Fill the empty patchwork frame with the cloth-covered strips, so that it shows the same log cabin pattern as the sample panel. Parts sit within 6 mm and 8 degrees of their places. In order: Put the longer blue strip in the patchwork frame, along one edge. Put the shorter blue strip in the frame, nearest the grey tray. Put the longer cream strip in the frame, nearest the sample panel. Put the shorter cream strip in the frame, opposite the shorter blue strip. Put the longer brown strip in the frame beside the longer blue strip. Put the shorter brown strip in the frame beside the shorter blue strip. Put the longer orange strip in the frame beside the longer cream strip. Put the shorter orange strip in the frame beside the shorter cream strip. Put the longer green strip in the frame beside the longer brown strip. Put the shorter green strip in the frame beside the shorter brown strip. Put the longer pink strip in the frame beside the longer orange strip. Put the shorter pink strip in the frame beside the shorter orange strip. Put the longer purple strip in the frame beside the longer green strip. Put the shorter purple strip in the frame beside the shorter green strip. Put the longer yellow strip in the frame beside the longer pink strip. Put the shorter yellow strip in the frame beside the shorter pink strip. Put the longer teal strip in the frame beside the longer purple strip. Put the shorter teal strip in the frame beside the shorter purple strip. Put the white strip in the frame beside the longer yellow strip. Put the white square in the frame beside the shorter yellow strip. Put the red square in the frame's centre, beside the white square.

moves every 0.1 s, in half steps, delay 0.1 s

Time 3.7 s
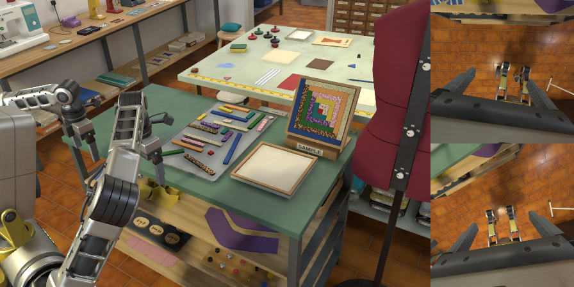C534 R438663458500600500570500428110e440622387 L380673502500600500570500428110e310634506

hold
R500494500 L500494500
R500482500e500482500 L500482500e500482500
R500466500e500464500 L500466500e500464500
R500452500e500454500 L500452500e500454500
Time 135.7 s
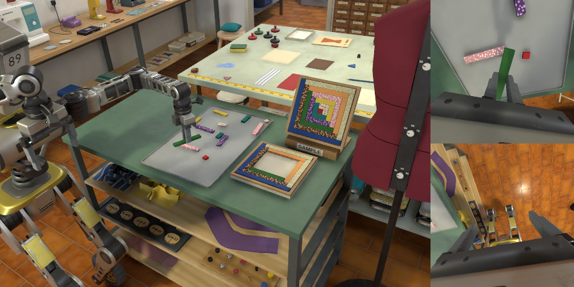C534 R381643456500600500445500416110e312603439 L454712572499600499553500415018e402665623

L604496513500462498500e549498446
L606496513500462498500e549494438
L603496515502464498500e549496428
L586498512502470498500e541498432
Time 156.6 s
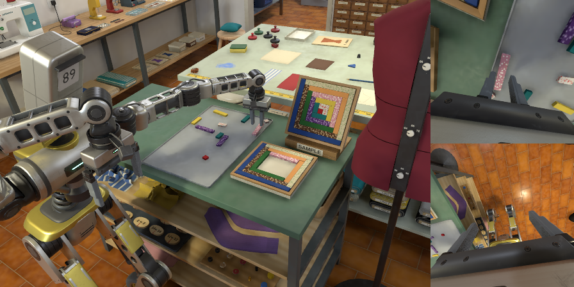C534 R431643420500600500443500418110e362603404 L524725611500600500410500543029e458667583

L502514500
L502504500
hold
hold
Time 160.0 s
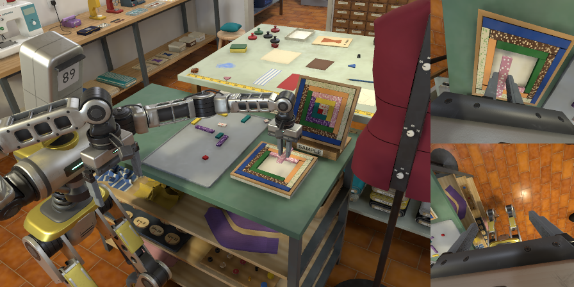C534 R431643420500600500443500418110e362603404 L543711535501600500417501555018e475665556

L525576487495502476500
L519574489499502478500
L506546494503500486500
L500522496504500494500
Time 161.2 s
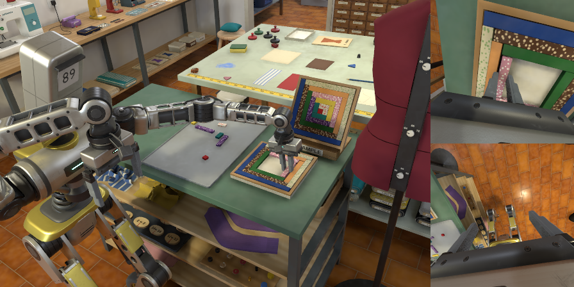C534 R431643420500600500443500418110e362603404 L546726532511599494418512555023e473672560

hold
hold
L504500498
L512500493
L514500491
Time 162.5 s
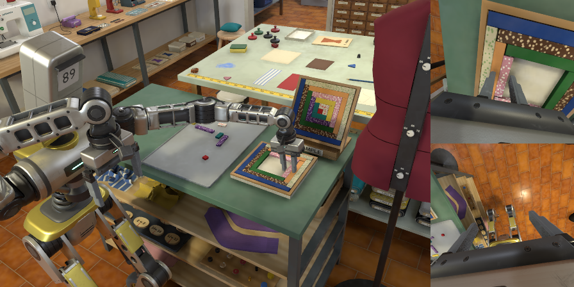C534 R431643420500600500443500418110e362603404 L548726532509599495417510555029e474672557

L486454509509494516500
L477448521504488506500
L464450540502482500500e479482571
L451456554500474500500e468486589
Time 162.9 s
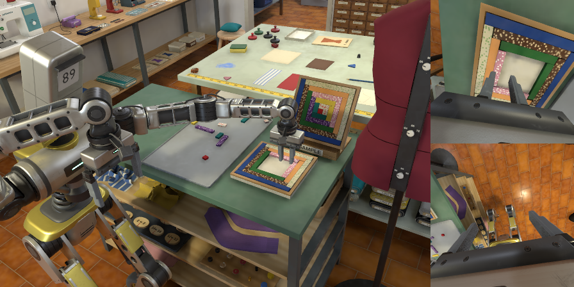C534 R431643419500600500443500418110e362603403 L544716535501600500414501551029e475668553

L439476565500466502500e456492596
L430494575500462502500
L428504579500460502500
L426504577498460500500
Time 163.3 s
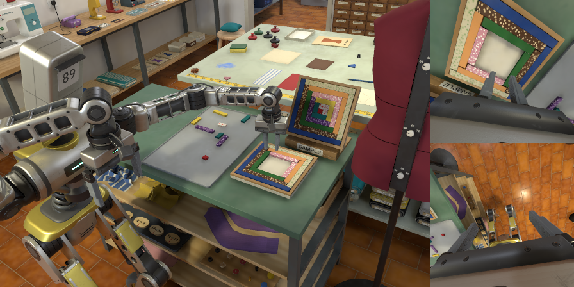C534 R431643420500600500443500418110e362603404 L531712550501600501404500528029e466666573

L426504577498460500500
L428502579500460502500
L428502579500460502500
L428504577500462502500
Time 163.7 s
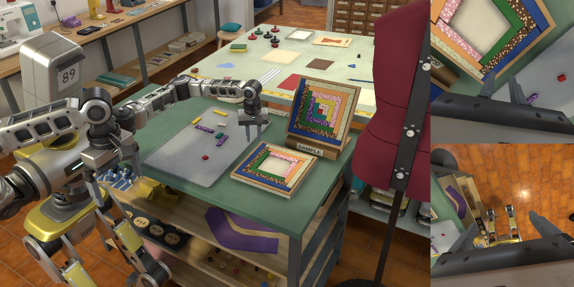C534 R431643420500600500443500418110e362603404 L516712566501600500400501499029e450664590

L428504577498462502500e418488548
L428502577500460500500e416488540
L428502577500460500500e414484534
L428502579500460502500e419484526
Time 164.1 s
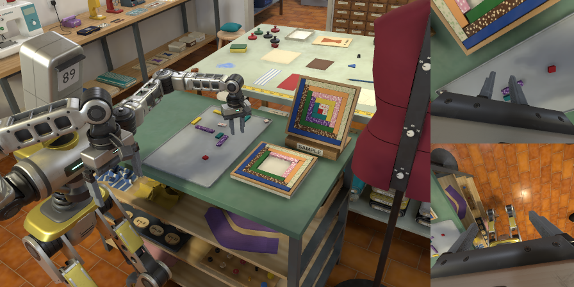C534 R431643420500600500443500418110e362603404 L500713582501600500405501470029e433660600

L428504577498460502500e421488520
L428504577500462500500e417494516
L428502579500462500500
L428502577500462500500
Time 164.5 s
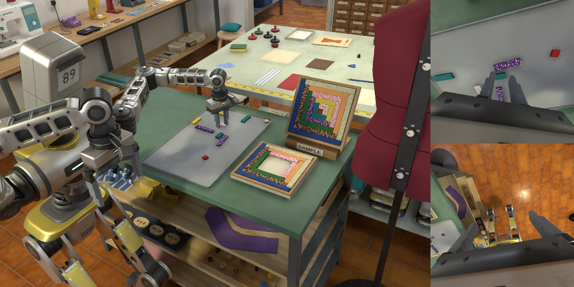C534 R431643420500600500443500418110e362603404 L485714599501600500417501444029e415658605

L428502577500460502500
L430502575500462502500
L441502563500468500500
L456502548500476500500
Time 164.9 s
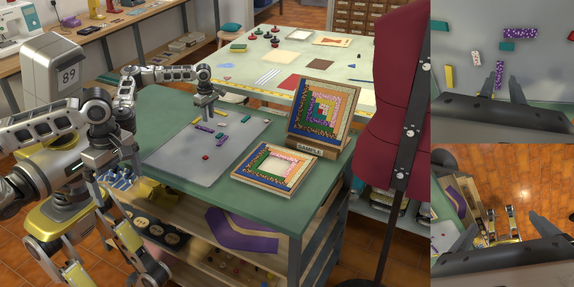C534 R431643420500600500443500418110e362603404 L470714615500600500436500423029e400656606

L477502525500486500500
L494500508
hold
hold
hold
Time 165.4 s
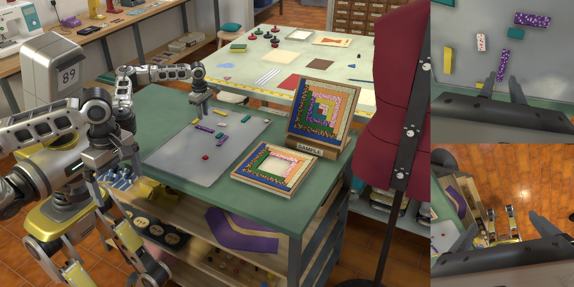C534 R431643420500600500443500418110e362603404 L465714619501600500443500418029e395656605

L502536500
L502570498e504522502
L500574498e504526502
L500556498e504520502
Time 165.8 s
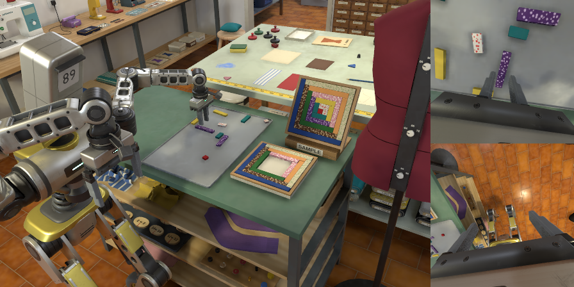C534 R431643419500600500443500418110e362603404 L466724619500600500443500418029e395658605

L500534500e508512502
L500516502e502504500
Le500500500
L500500500
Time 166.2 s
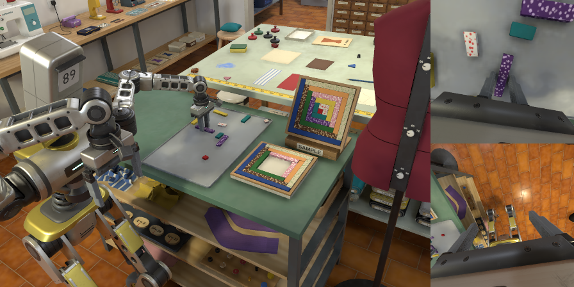C534 R431643419500600500443500418110e362603404 L466730619500600500443500418029e396661606

hold
L500500500502500500471
hold
hold
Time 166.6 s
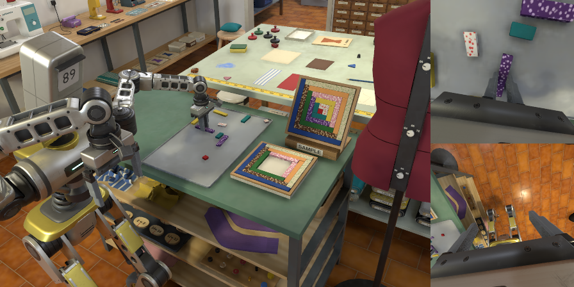C534 R431643420500600500443500418110e362603404 L466730619500600500443501418018e396660606

hold
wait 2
L500484500
L502466498
L509452488
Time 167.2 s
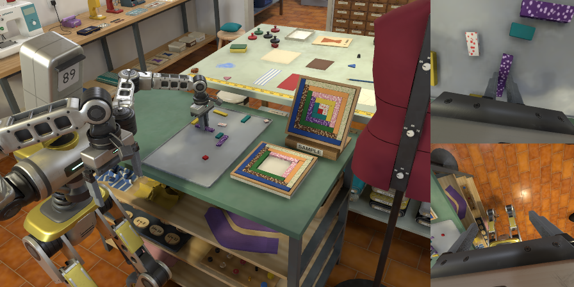C534 R431643420500600500443500418110e362603404 L466728619501600501443501418018e396660606

L519448475
L536446456
L549448438e542494502
L562466423
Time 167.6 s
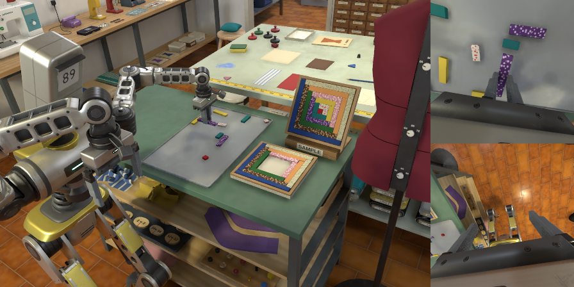C534 R431643420500600500443500418110e362603404 L471716613500600501443501418018e398656606

L568486415
L572498411
L574498409
L574498409498498500500
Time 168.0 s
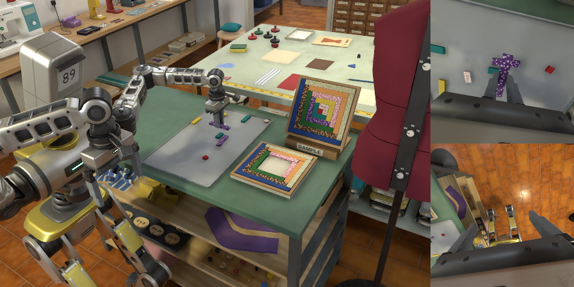C534 R431643420500600500443500418110e362603404 L486713594500600501443501418018e412656605

L572496411
L572496411
L572498411
L572498409
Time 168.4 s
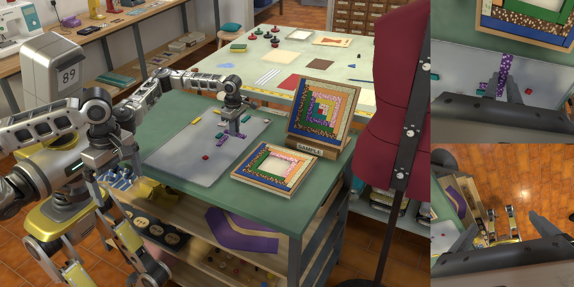C534 R431643420500600500443500418110e362603404 L501712575500600500444500417018e431659601

L572496409
L572496411
L572498411
L574498409e582516422
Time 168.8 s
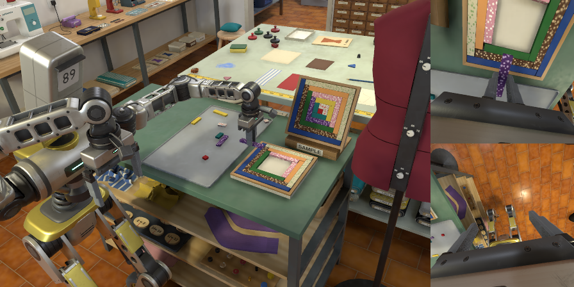C534 R431643420500600500443500418110e362603404 L517712556500600500444500417018e451664590

L572496411500498498500e576508415
L559496427
L542498448
L523498473
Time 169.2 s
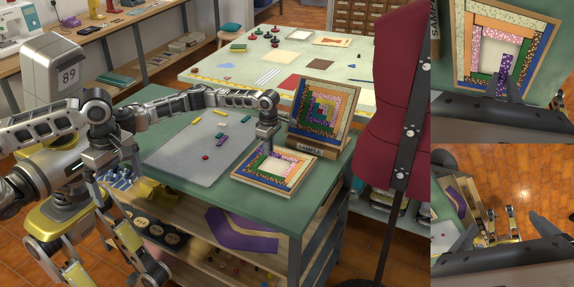C534 R431643419500600500443500418110e362603404 L531711539500600500445500417018e466667573

L508500490
hold
hold
hold
L491538486486500505500
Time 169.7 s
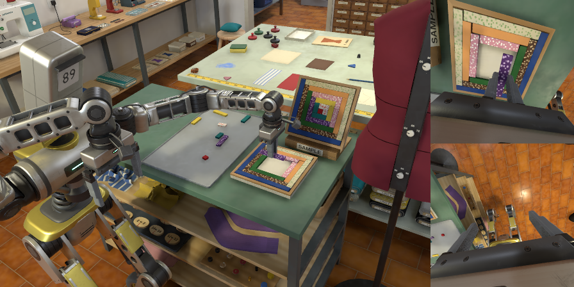C534 R431643420500600500443500418110e362603404 L533711537500600500445500417018e469667569

L483572475474500507500
L485572481478500501500
L492546494488500495500
L496522500494500496500
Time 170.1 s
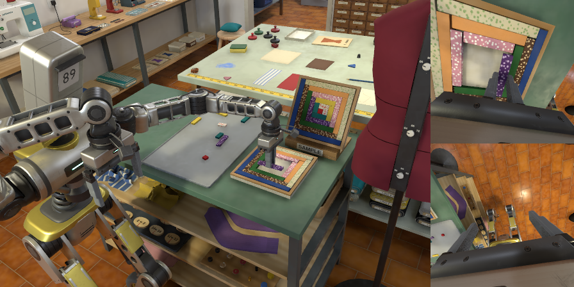C534 R431643420500600500443500418110e362603404 L530722534498599488445489418018e467671572

L498510502
L500506502506500506500
L500506500509500514500
L500504498507500512500
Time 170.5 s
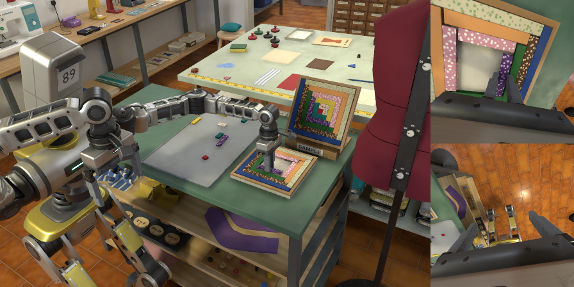C534 R431643420500600500443500418110e362603404 L530726534498599486445488418018e466672573

L500502500504502504500
hold
hold
L500500500500498500511
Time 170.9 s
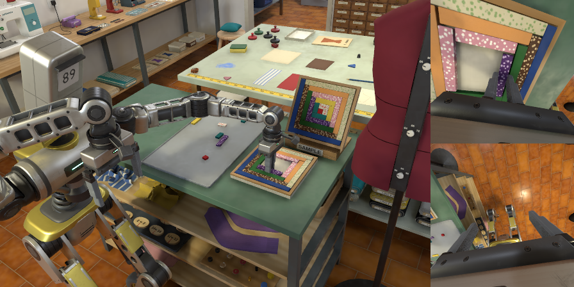C534 R431643420500600500443500418110e362603404 L530726534493599490444488418018e468672569

hold
L500500500500500500500
hold
hold
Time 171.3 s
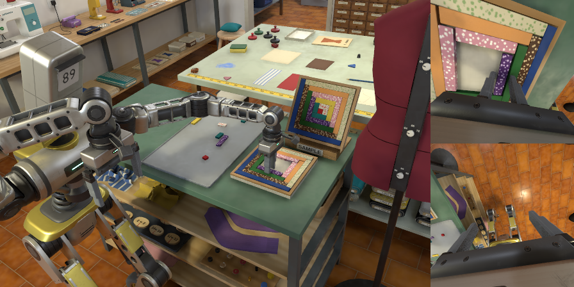C534 R431643420500600500443500418110e362603404 L530726534493599490445488417029e468672569

L494500492
L491502486
L492502490
hold
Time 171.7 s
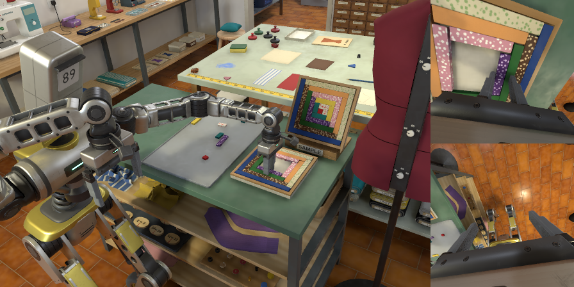C534 R431643419500600500443500418110e362603404 L529727532493599490445488417030e468672569

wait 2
L500498502
L504496504502500498500
L506482506510500492500
L504466508519500487500
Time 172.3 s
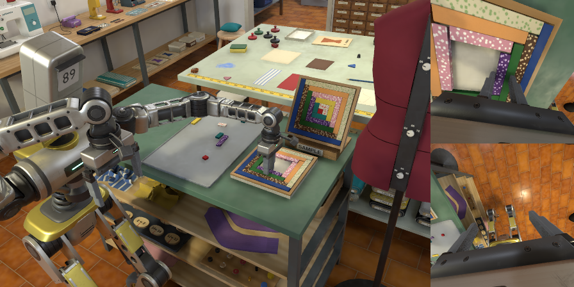C534 R431643420500600500443500418110e362603404 L529726532494599490445489417029e468672569

L498454510517504489500
L491450516506510496500
L483450527500518500500
L474456537500526500500
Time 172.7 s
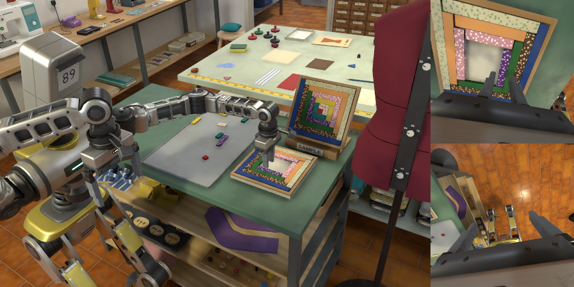C534 R431643419500600500443500418110e362603404 L528717534500600500441500419029e467669571

L466474544500532500500
L462494550500536500500
L462504552500538502500
L462502552500538502500
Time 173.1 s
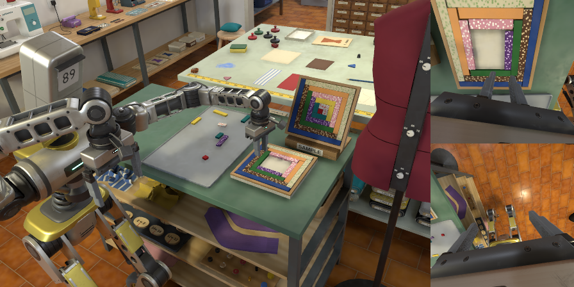C534 R431643419500600500443500418110e362603404 L522712543501600500425500434029e460667580

L462502552500536500500
L462502552500536500500
L460504552500538500500
L462504552500538500500
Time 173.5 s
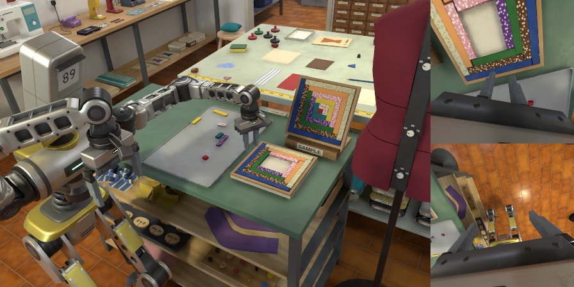C534 R431643420500600500443500418110e362603404 L513712555500600500410500457029e451664590

L461502554500538502500
L462502552500538502500e450494532
L462502552500536500500e449494528
L462504552500536500500
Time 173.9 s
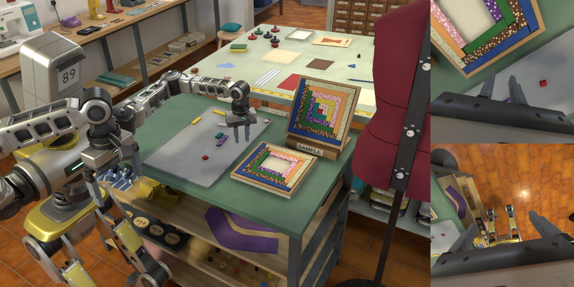C534 R431643419500600500443500418110e362603404 L505713566500600500401500484029e440661597

L459504554502538500500
L460502552500538500500
L462502552500538500500
L462502552500538500500
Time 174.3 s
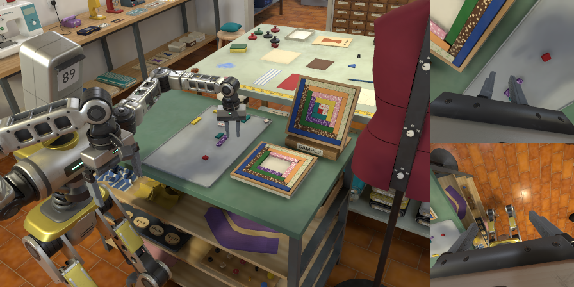C534 R431643420500600500443500418110e362603403 L497713577500600500401500511029e429658602

L462502552500538500500
L464502550500536500500
L468502543500530500500
L476502533500522500500e472502505
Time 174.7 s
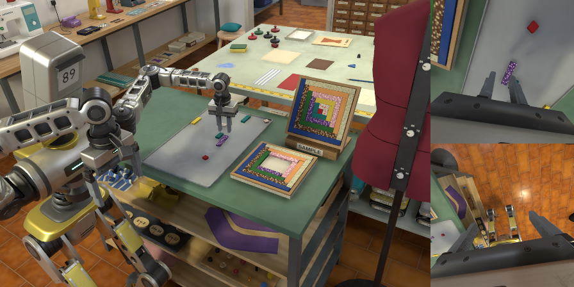C534 R431643420500600500443500418110e362603403 L488714588501600500408501538029e418656604

L487500517500512500500e484508503
Le498502500
hold
hold
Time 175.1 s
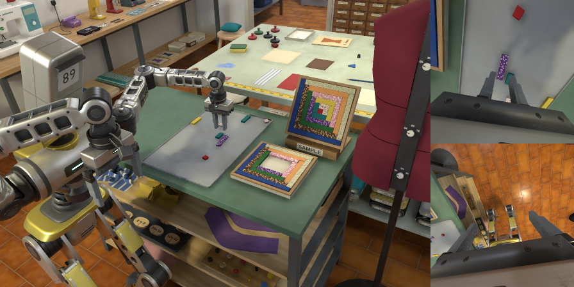C534 R431643420500600500443500418110e362603404 L485714592501600499412501548029e414657605

hold
hold
L500536500
L500570502
